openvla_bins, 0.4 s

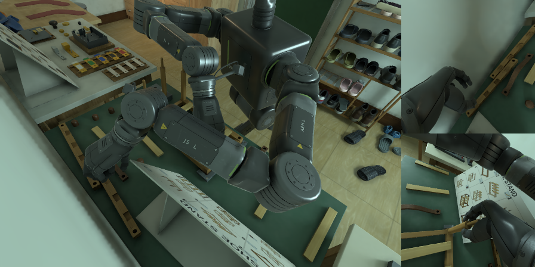R 32 19 596, -6 64 77, 27 75 -60, 15, tips 14 31 125, 23 62 125, 6 62 125, -10 42 59, -21 41 54. L -222 91 514, -8 66 75, 92 -24 30, 35, tips 15 -22 125, 24 -71 125, 6 -72 125, -10 -41 67, -21 -39 59. Base. Camera 635, 7 -66 -75

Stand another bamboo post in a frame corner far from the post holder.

128 131 131 130 127 129 2 128 128 128 128 128 128 128 128 128 128 128 128 128 128 128 128 128 128 128 128 128 92 128 128 128 128 128 128 128 128 128 128 128 128 128 128 128 128 128 128
